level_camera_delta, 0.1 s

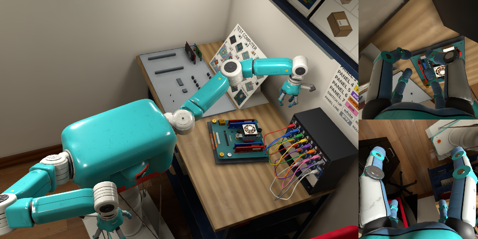R -162 1084 491, 0 100 0, 72 0 70, 126, tips 0 -73 123, 72 0 123, 0 72 123, -72 0 123. L 565 1096 1148, 1 100 1, 50 0 -87, 37, tips 0 25 123, 25 0 123, 0 -25 123, -25 0 123. Base. Camera 1326, 4 73 68, 100 -5 0

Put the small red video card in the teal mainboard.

R501500501500500500500i500500500 L499500503500500500499i500500500m500500500r500500500 B482498518
